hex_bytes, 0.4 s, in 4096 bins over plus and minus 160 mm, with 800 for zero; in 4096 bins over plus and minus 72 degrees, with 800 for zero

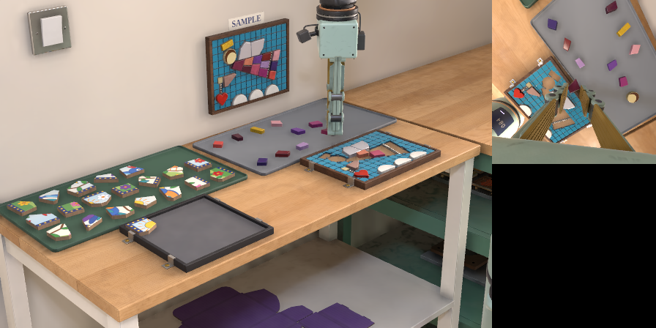R 186 651 1750, 0 100 0, 3 0 100, 32. Camera 723, -1 39 92, 100 2 0

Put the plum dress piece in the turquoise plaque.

7556918027FB804BC2D79
